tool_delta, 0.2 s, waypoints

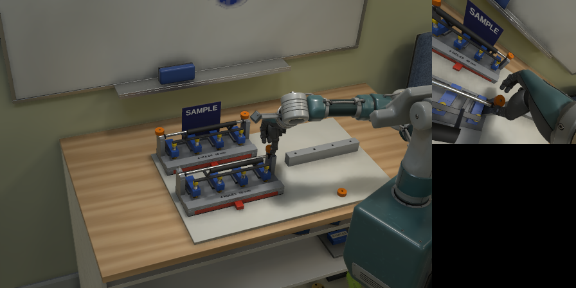R 206 1076 1442, 0 100 0, -26 0 97, 39, tips 16 18 125, 24 73 125, 7 73 125, -10 40 66, -21 40 59. Camera 1197, 3 60 80, 100 -4 0

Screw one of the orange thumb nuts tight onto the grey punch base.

R507504500500500500486t501505500m500500500r500501499l500500500
